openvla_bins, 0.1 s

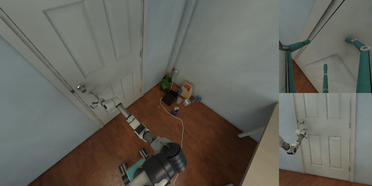R -479 76 1126, -72 -9 69, 40 -86 31, 134, tips 0 -68 200, 72 44 199, -59 34 200. Base. Head -33 56. Camera 1791, 0 -55 -83

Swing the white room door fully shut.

140 138 121 125 132 126 215 128 128 128 123 125 129 128 128 128 128 128 128 128 128
